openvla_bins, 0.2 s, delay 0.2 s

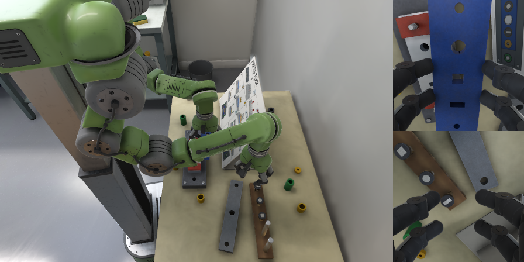R 189 151 870, 5 64 77, -79 -45 42, 35, tips 18 -26 146, 18 25 146, -18 25 146, -18 -26 147. L 38 38 1013, 6 63 77, 98 12 -17, 45, tips 18 30 146, 18 -31 146, -18 -31 146, -18 30 146. Base. Camera 927, -5 -64 -77

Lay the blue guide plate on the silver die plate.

128 128 128 128 128 128 70 128 128 128 128 128 128 128 128 128 128 128 128 128 128 128 128 128 128 62 128 128 128 128 128 128 128 128 128 128 128 128 120 112 142
